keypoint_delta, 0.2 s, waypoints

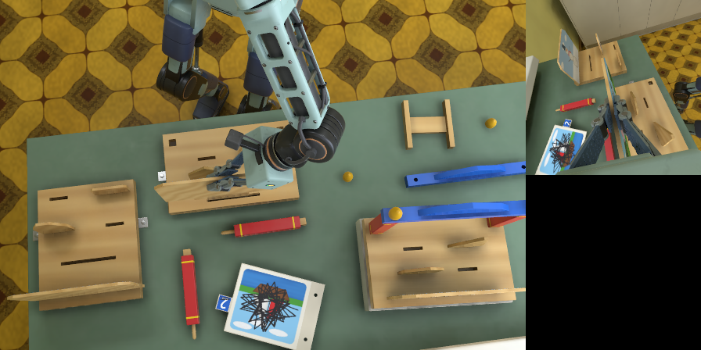R -88 977 241, -63 77 -7, -12 0 99, 5. Camera 1194, 0 97 25, 100 0 0

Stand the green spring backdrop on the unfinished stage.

R519514507499500507501500497
